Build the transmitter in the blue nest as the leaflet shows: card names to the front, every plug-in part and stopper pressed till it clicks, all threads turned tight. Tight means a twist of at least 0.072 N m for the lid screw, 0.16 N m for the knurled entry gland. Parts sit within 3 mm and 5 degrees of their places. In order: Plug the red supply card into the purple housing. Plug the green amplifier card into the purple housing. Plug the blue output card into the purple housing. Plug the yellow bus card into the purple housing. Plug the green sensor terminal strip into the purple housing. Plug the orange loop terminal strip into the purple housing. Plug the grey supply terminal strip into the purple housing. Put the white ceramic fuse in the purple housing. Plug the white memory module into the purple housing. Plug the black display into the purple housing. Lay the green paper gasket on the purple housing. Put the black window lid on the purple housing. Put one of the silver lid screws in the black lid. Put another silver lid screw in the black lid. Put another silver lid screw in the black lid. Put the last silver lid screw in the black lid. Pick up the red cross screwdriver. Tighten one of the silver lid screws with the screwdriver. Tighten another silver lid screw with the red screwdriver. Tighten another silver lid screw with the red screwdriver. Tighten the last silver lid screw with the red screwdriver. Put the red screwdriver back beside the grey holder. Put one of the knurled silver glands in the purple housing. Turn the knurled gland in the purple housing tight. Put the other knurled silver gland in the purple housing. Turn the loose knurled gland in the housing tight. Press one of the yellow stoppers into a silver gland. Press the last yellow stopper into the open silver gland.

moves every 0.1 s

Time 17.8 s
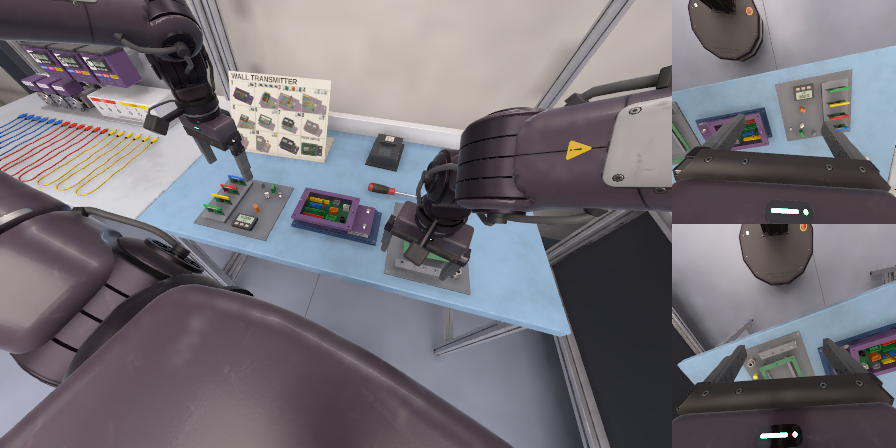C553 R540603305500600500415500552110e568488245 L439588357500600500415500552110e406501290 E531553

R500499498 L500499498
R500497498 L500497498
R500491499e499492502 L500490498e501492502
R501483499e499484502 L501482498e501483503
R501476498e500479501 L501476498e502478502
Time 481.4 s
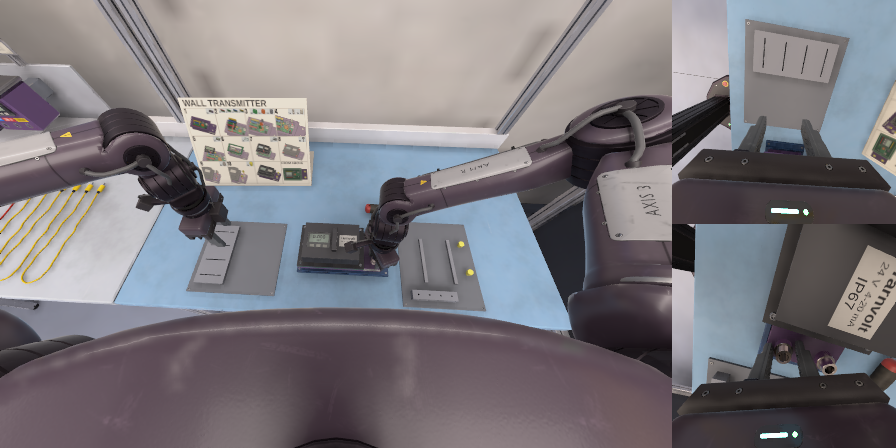C560 R531665313500600500464500593027e590550307 L429631318501600500499500600050e377542270 E500560

hold
hold
R501499499500500500500
R501499499500504500500
R501500499500524500500
R501500499500545500500
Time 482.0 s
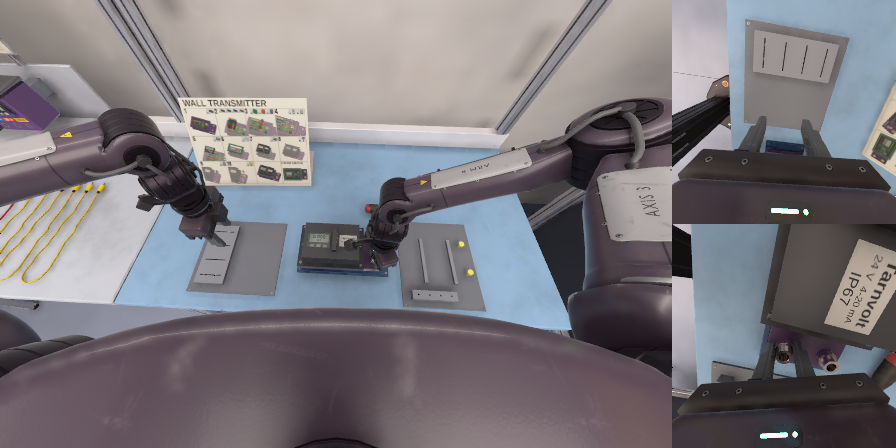C560 R531665312501600500479500598025e591551307 L429631318501600500499500600050e377542270 E500560

R501500499500555501500
R501500499500557501500
R501500499500557500500
R501500499500557500500
R501500499500557500500
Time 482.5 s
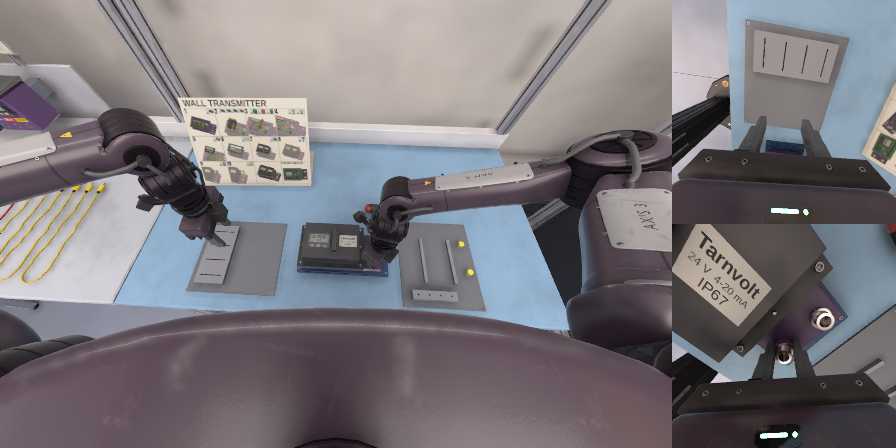C560 R531665312500600500576500565025e595560304 L429631318501600500499500600050e377542270 E500560

R501500499500557500500
R501500499501557500500e503510496
R501500499501557500500
R501500499500557500500
R501500499500557500500
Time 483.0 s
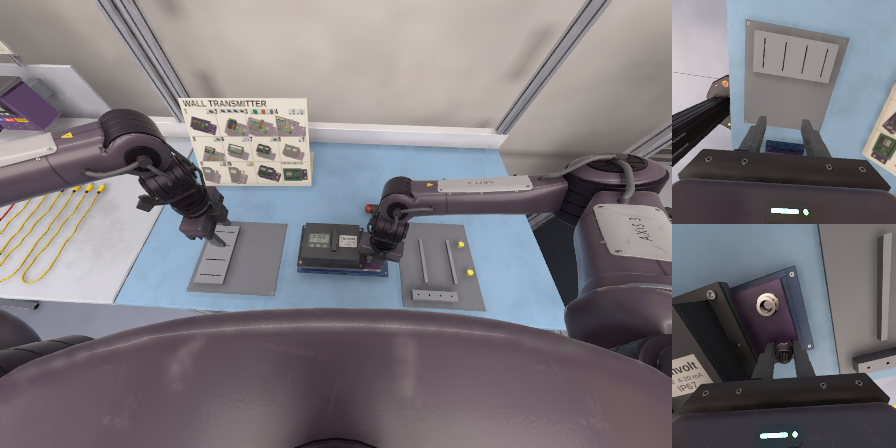C560 R531665312500600500593500464025e598566301 L429631318501600500499500600050e377543270 E500560

R501500499500557500500e503509496
R501500499500557500500
R502500499500557500500
R502500499500557500500e500503499
R502500499500557500500e500498501
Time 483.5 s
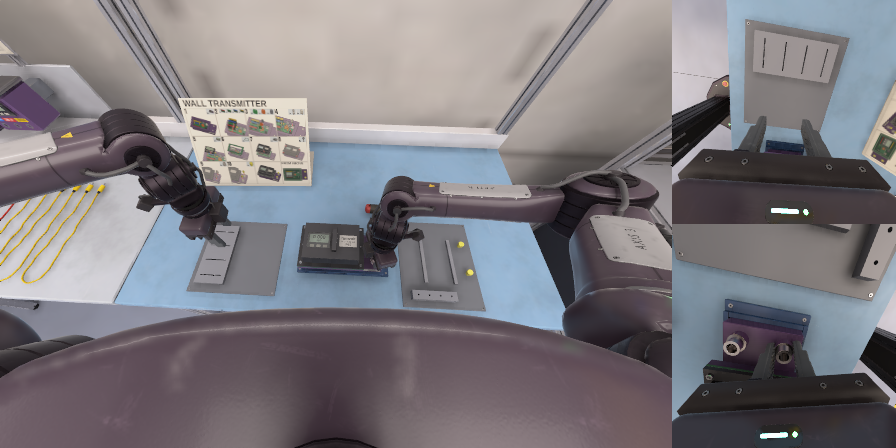C560 R531665312500600500512500401025e599571299 L429631318501600500499500600050e377543270 E500560

R502500499500553500500
R501500499500534500500
R501500499500512500500
hold
hold
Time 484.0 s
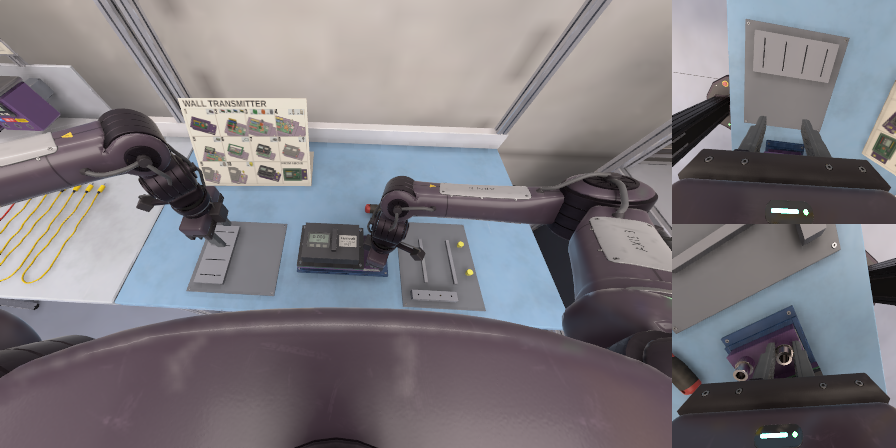C560 R531665313500600500462500408024e599572298 L429631318501600500499500600050e377543270 E500560

R500500500501509500500e498496503
R500500500501517500500e497492505
R500499500500513500500
R500499500500506500500
hold
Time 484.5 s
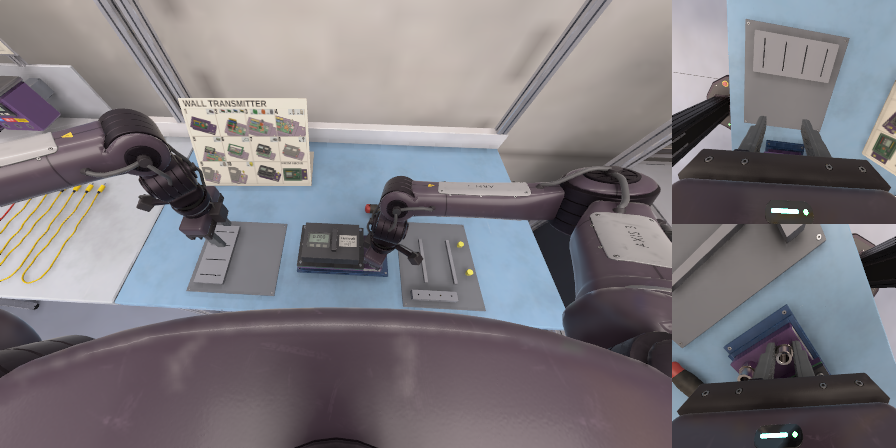C560 R531665312501600500448500415024e598570299 L429631318501600500499500600050e377543270 E500560

hold
R500499499501510500500
R500499499501518500500
R501499499500515501500
hold
